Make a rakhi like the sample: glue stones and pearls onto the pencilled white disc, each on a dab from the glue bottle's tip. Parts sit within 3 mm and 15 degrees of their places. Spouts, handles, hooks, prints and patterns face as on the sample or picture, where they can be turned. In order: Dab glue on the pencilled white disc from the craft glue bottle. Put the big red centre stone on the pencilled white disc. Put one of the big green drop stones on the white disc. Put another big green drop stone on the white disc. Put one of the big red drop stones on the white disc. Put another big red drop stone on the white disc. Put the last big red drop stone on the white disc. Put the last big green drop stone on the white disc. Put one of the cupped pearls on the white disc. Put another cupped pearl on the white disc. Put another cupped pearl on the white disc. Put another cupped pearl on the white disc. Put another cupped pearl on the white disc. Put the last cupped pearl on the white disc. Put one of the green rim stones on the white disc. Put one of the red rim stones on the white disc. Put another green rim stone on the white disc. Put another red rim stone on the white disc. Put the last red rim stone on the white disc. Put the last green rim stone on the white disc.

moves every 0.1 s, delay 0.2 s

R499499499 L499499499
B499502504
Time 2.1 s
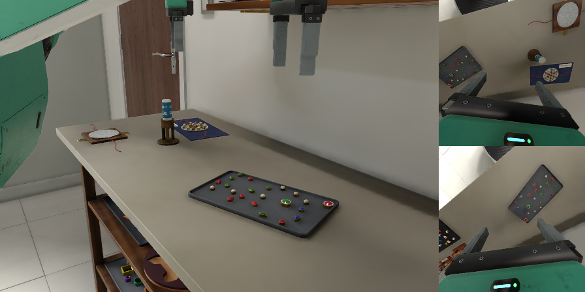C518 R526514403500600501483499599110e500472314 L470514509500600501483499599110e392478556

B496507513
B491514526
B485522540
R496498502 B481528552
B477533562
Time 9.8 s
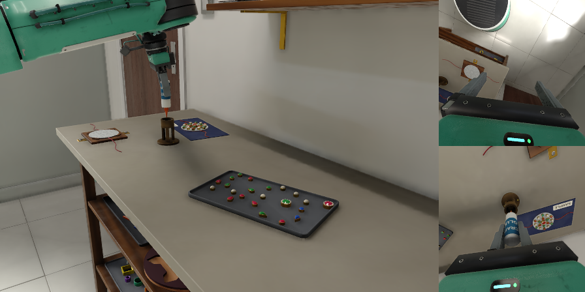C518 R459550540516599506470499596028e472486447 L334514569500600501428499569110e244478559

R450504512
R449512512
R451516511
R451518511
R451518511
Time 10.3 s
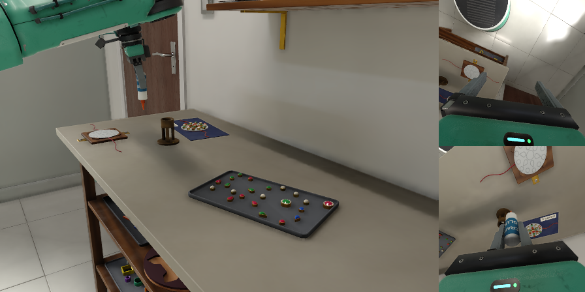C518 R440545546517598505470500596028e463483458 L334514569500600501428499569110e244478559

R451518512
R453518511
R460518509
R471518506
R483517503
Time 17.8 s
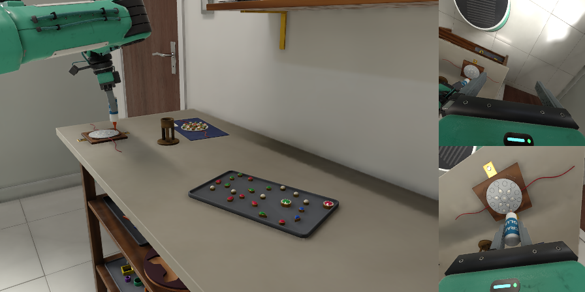C518 R412567562516599505471500596028e445496477 L334514569500600501428499569110e244478559

R487504507
R495507502
R501501498
R500492498
R491491502
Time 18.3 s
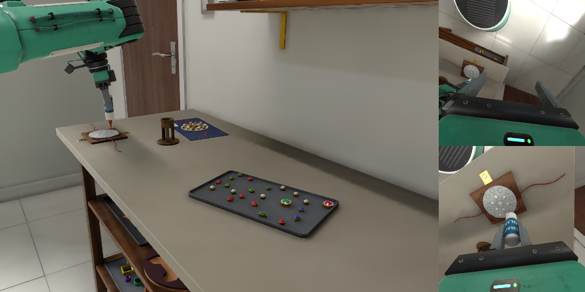C518 R407567565516599505471500596028e440496480 L334514569500600501428500569110e244478559

R482496505
R485504504500500499500
R494507501
R501501499
R500493497
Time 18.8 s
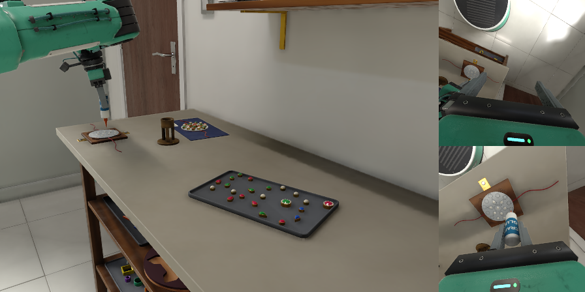C518 R402566567517598505470500596028e436496482 L334514569500600501428499569110e244478559

R491492493
R484496490
R487503492
R495507496
R499502498
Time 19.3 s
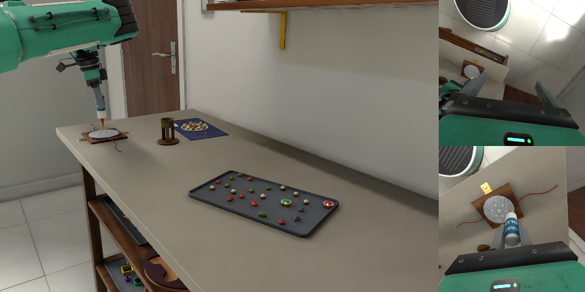C518 R400565565517598505471500596028e436495482 L334514569500600501428499569110e244478559

R499493498
R492491492
R487497487
R489504489
R496507495
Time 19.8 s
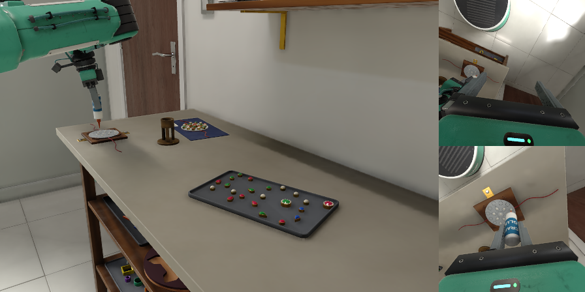C518 R397565564517598505471500596028e436495482 L334514569500600501428499569110e244478560

R499501498
R500493497
R500492489
R500497481
R500504484e506496496
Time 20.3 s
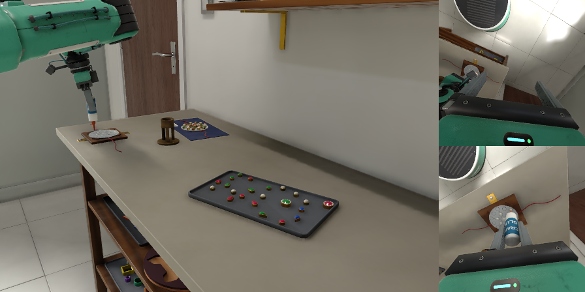C518 R394566561517598505471500596028e436495482 L334514569500600501428499569110e244478560

R500507492e501500499
R499501498e498501501
R500493498
R502491489
R504496481
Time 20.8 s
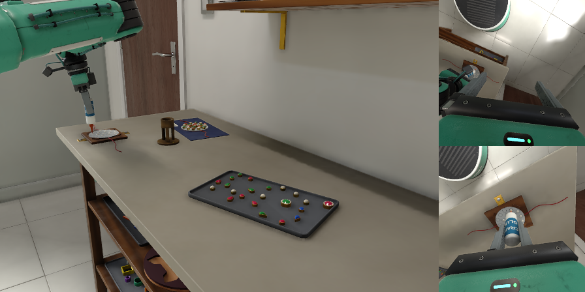C518 R393567556517598505471500596028e439493480 L334514569500600501428499569110e244478559

R503504484
R501507493
R499502498
R501493498
R509492493
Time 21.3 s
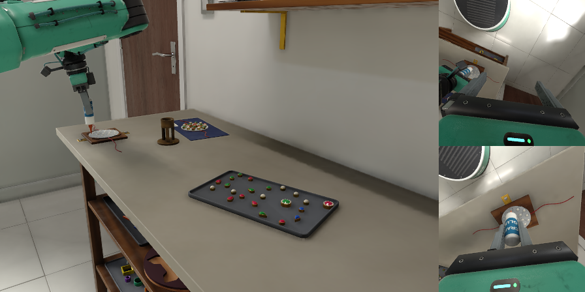C518 R394567551517598505470500596028e443492478 L334514569500600501428499569110e244478559

R516496489
R513503491
R505507495
R500502498
R500493498
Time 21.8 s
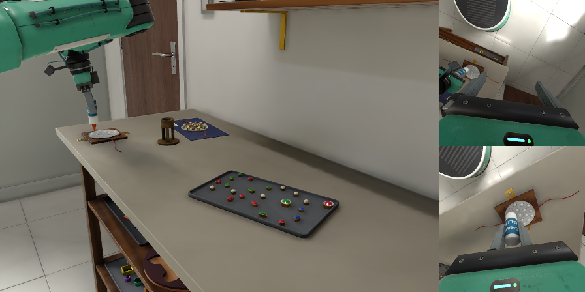C518 R398566548517598506471500596028e447491475 L334514569500600501428499569110e244478559

R509491495
R517497492
R515504494
R506507497
R500501499
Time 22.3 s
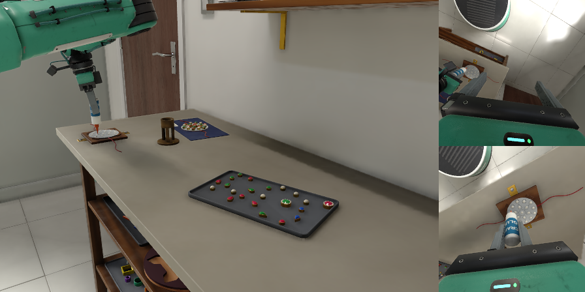C518 R401565547517598505471500596028e450490473 L334514569500600501428500569110e244478559

R500493500
R509492503
R517496506
R514504505
R505507502
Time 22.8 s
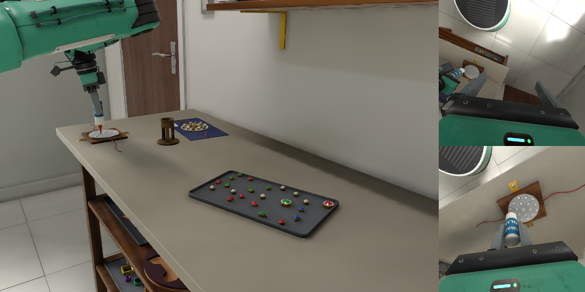C518 R404566546517598505470500596028e451490472 L334514569500600501428499569110e244478559

R499501499
R500493500
R507492505
R514496510
R512504507
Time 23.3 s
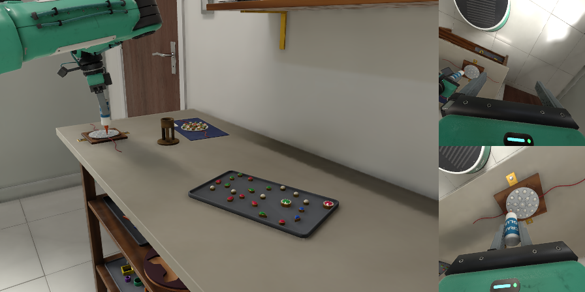C518 R408566549517598505470500596028e451491471 L334514569500600501428499569110e244478559

R505507502
R500501499
R499492499
hold
R500496498
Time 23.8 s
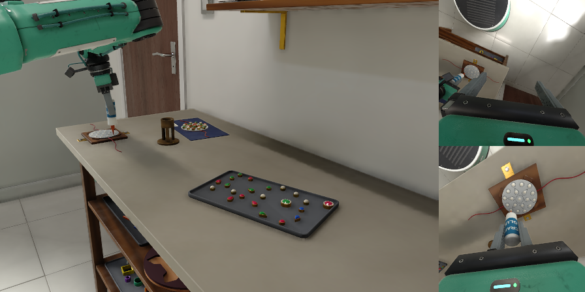C518 R412567552517598505471500596028e451493472 L334514569500600501428499569110e244478559

hold
hold
R506495497
R514489496
R527479493
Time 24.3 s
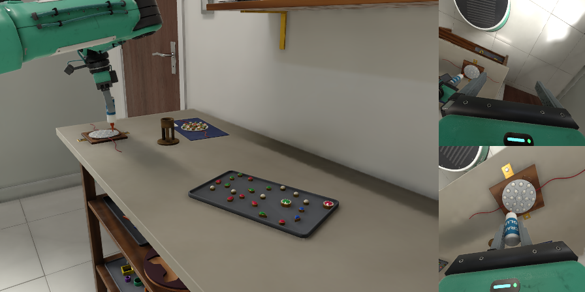C518 R412565551517598505471500596028e452492471 L334514569500600501428499569110e244478559

R538472490
R545467489
R547467488
R549468488
R551473488
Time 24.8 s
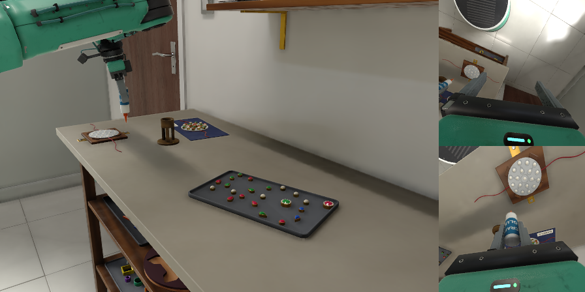C518 R424557548517598506470500596028e460487463 L334514569500600501428499569110e244478559

R553483487
R551495487
R539511490e513508485
R524522494500500500500e508512493
R510529497e504514499
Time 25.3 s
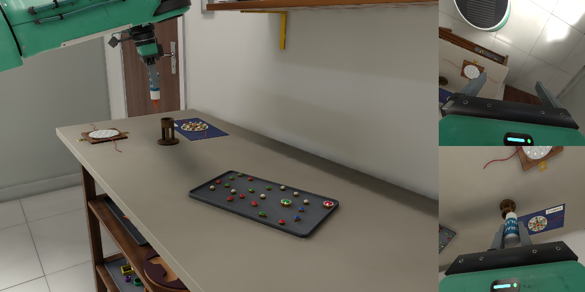C518 R453544541517598506470500596028e470483449 L334514569500600501428499569110e244478559

R503531498e502517503
R500529498e501515503
R500523498
R500518498
R499514499500500500512
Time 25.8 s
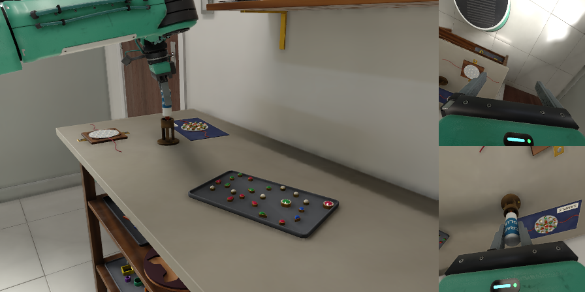C518 R460559540517598505471500596028e472490448 L334514569500600501428499569110e243478559

R500508499
hold
R500499498
hold
hold
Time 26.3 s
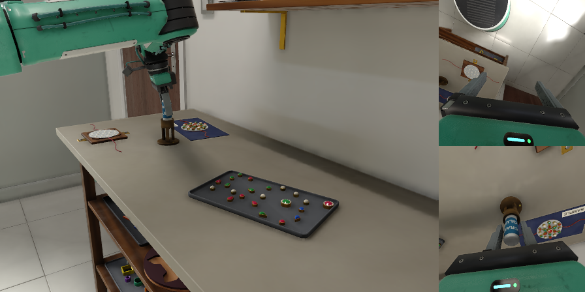C518 R460565540517598505471500596040e473493448 L334514569500600501428499569110e244478559

R500499499
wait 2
R500492499
R500483499
R500468499
R501457496
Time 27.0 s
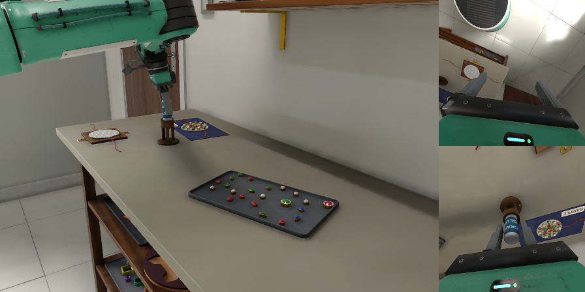C518 R459564540517598505471500596040e473493448 L334514569500600501428499569110e244478559

R505452486500502500500
R511455473500504501500
R515461462500506502500
R518466456500508502490
R518469455499509501500e513484460
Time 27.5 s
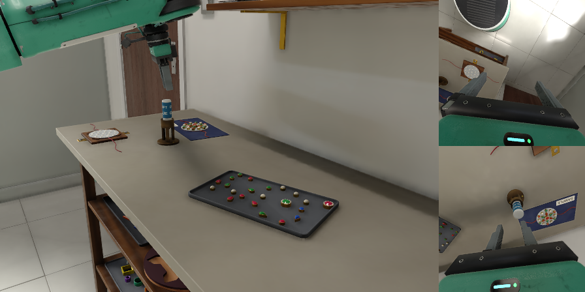C518 R462542533516599505474500597040e474483442 L334514569500600501428499569110e244478559

R519471455499509501500e511485459
R522476453499508502500e511490458
R526483452500509502500
R531492452500509502500
R533500453499509502500
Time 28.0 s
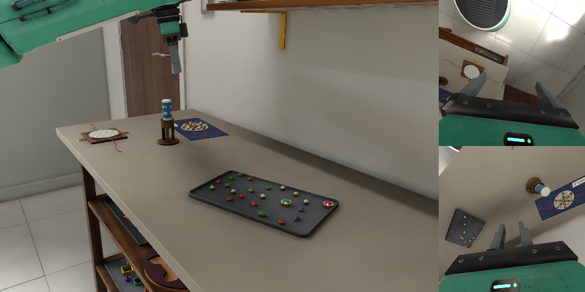C518 R470529512514599503487499599030e481475419 L334514569500600500428500569110e243478559

R535506455499508502500
R536511457500509501500
R536515459500509501500e504511462
R536518460500509502500
R536520462500508502500
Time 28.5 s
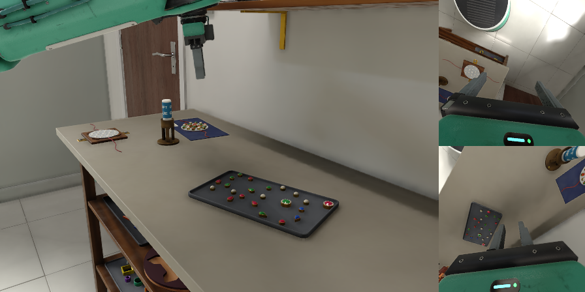C518 R487529489511599501503499600030e486480395 L334514569500600501428499569110e244478559

R537523463499508501500
R537525464500509501500
R536526466500509502500
R536526466500509501500e499513480
R535527467500508501500e498510482
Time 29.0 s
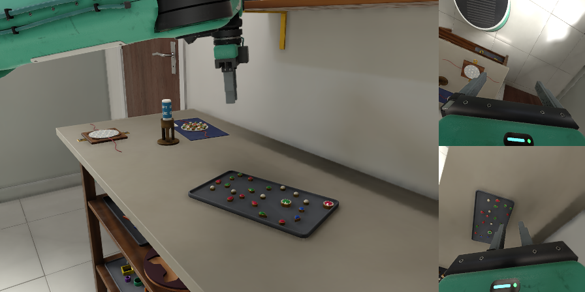C518 R508542467508600499520499598030e486488378 L334514569500600501428499569110e244478559

R535528468501509501500
R536529468501509501500
R536528468500509501500
R535527468500508501500
R535527468501508501500
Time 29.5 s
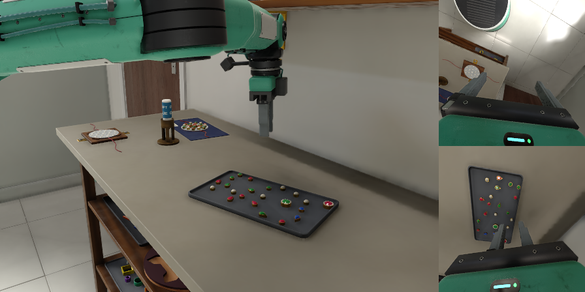C518 R527557450505600499535499594030e485495367 L334514569500600501428499569110e244478559

R536528468501509501500
R536528468501509501500
R535528469501508501500e503508506
R530526472500508501500
R524524478500508500500
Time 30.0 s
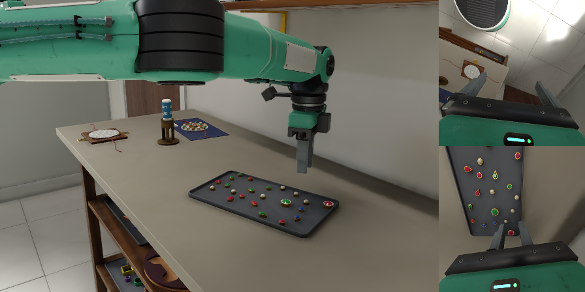C518 R543571435502600499548500588030e484501364 L334514569500600501428499569110e244478559

R515520486501508500500
R508515492501507500500
R503507497
R500501499500502500500
hold
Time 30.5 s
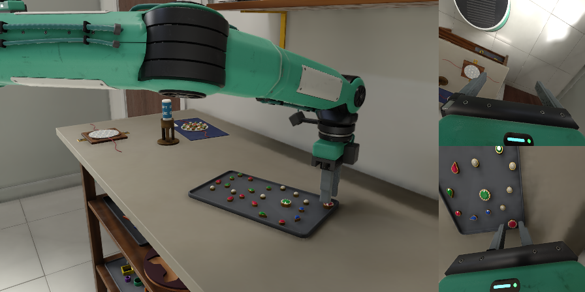C518 R554583425500600500560500580030e485505366 L335514569500600501428499569110e244478559

hold
hold
hold
R499499500
R498499501
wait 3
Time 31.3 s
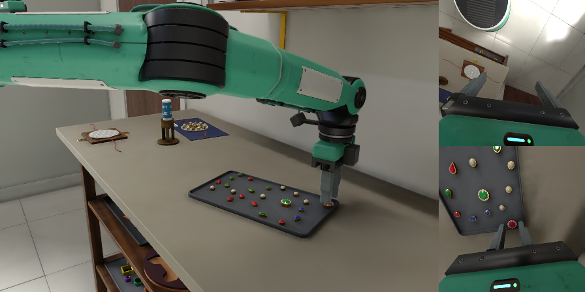C518 R554584425500600500561500579030e485505367 L334514569500600501428499569110e244478559

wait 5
R500499499500507500484
R501501499500514500500
R501503499500511500500
R500504499
R499503500
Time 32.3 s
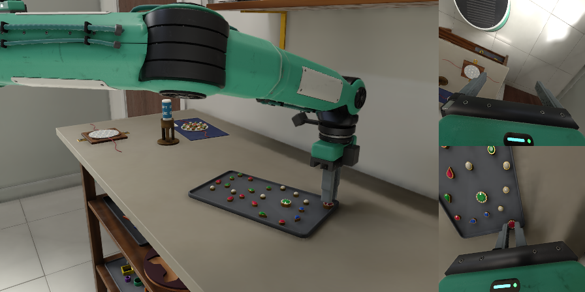C518 R555584425500600500569500573014e485505367 L334514569500600501428499569110e244478559

R499502500
hold
hold
hold
R496500500
R493500500
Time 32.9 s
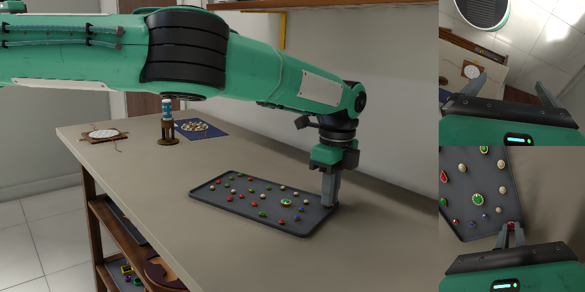C518 R555585425500600501571500570014e485506367 L334514569500600501428499569110e244478559

R492500499
R492500499
hold
R497498499
R498495499
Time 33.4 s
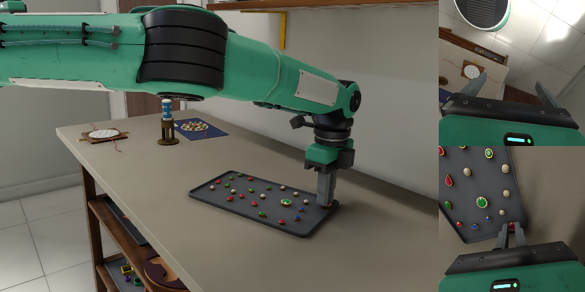C518 R552585425500600501571499570014e485506365 L334514569500600501428499569110e244478559

R499492499500499500516
R500492499500493500500
R501495499500487500500
R501498499500489500500
R500499499
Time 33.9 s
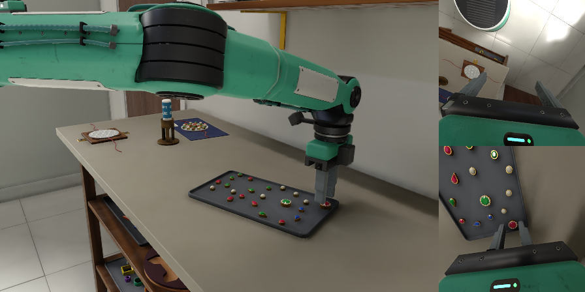C518 R552583425500600500568500573030e485505365 L334514569500600501428499569110e244478559

hold
hold
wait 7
R500504500
R500509500
R500510500
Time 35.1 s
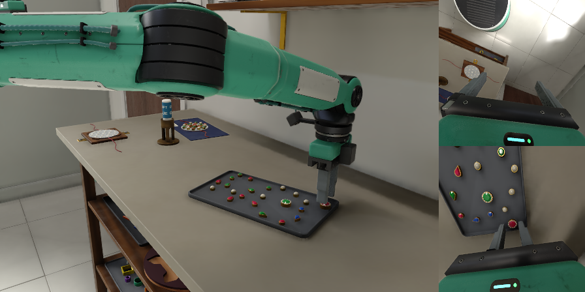C518 R553583424500600500561500579030e485505365 L334514569500600501428499569110e244478559

R500507500
R499504500
R499501499500500500488
R499499499500501500500
R499499500500502500500
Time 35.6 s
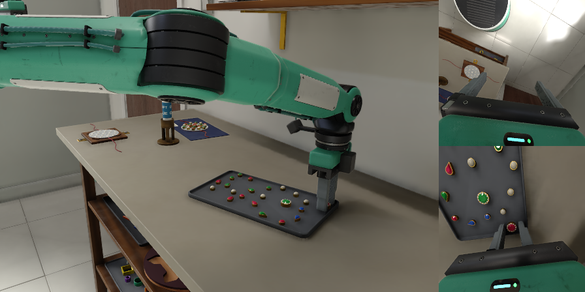C518 R553587425500600500561500579029e485507366 L334514569500600501428499569110e244478559

hold
hold
R499498499
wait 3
R499492500
R497484501e499493500
R486479509e498489496
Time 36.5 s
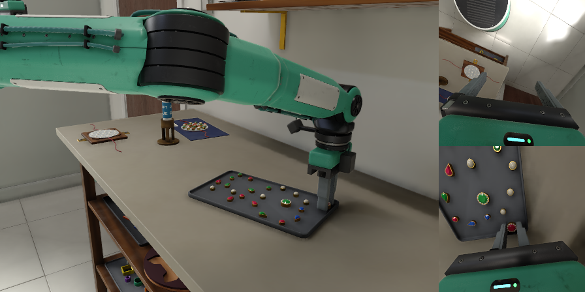C518 R553587425500600500562500578022e485507366 L334514569500600501428499569110e244478559

R472479518
R461486527
R455493531500501500500
R453498533
R452499533
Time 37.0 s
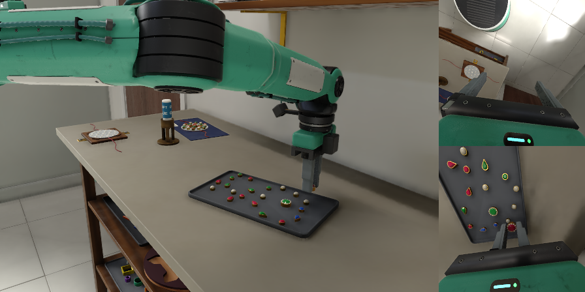C518 R544579432500600500562500578022e484503363 L334514569500600501428499569110e244478559

R452499533e503496511
R452499532e504495515
R453498533e504495516
R453499533500501501500e505498521
R453498533e505496523
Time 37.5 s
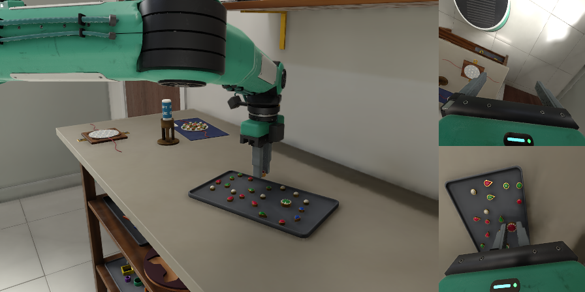C518 R520579449500600500563500577022e485501366 L334514569500600501428499569110e244478560

R453499533500501500500
R454498534
R453499534
R454499534
R454499535501501500500e502496540
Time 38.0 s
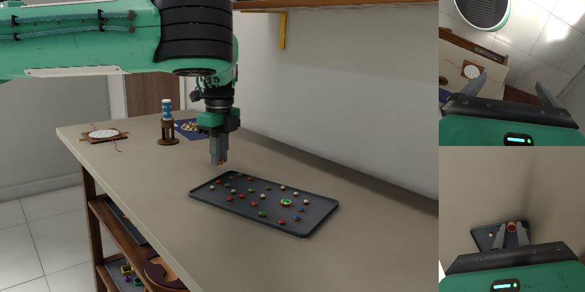C518 R496578468500600500564500577022e488500378 L334514569500600501428499569110e244478559

R456499535e500494544
R455498536
R456498536
R456499536
R457499536500501500500
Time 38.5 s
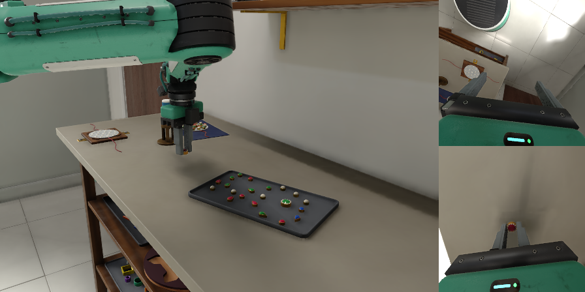C518 R473578487500600500565499576022e489498399 L334514569500600501428499569110e244478559

R457499537
R457499538e486501550
R458499537e483499549
R458499537e480500549
R459499538501501500500e478504547
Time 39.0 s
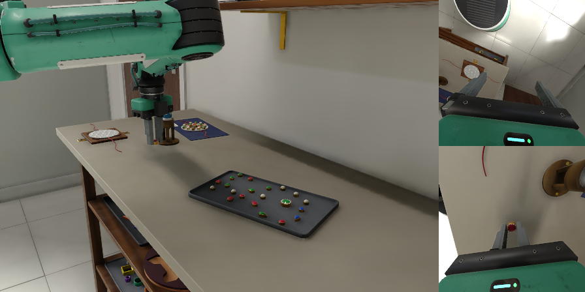C518 R451578507500600500566500575022e485499424 L334514569500600501428499569110e244478559

R459498539e474504548
R459499538e473505544
R459498538e469506545
R459499539e466507544
R459499539501501500500e464505541
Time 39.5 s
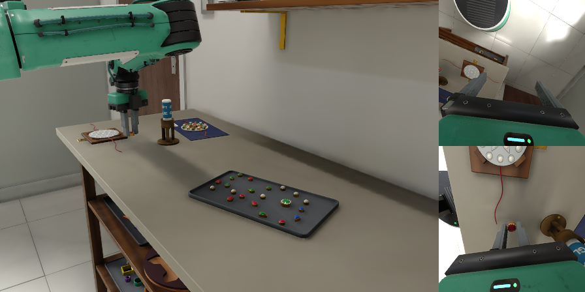C518 R430578528500600500566500575022e473499449 L334514569500600501428499569110e244478559

R459499538
R461499536
R466500532
R476503522501501500500
R485505513
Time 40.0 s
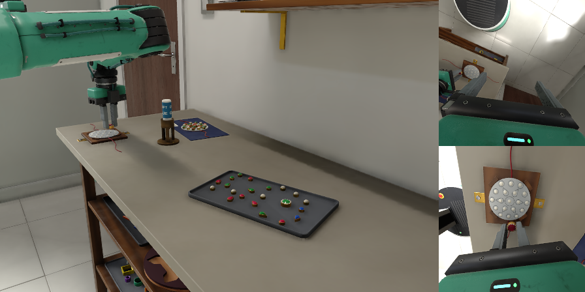C518 R409578549500600500567500574022e454502470 L334514569500600501428499569110e244478559

R494507505
R498507501
hold
hold
R501499498
